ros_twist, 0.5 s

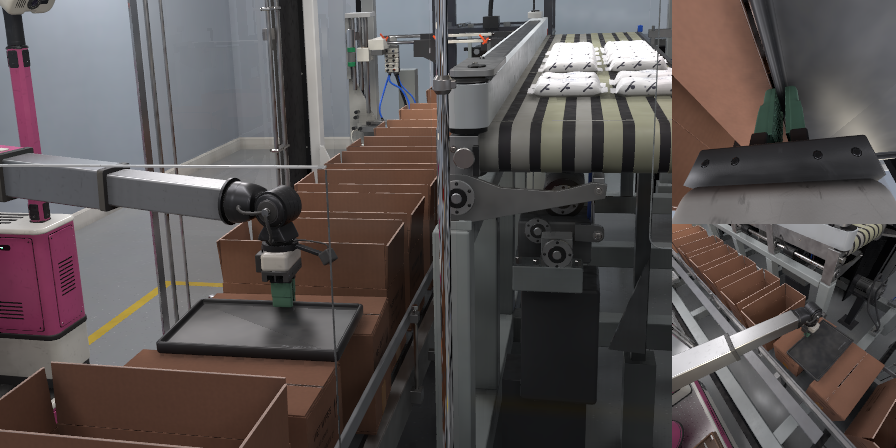R 142 1036 231, 0 0 -100, 100 4 0, 8. Camera 1657 1578 801, -93 -26 -26, -26 96 -5

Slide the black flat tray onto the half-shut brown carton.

twist: {linear: {x: -0.186, y: 0.006, z: -0.001}, angular: {x: 0.01, y: -0.01, z: 0.03}}
gripper: {position: 0.000}
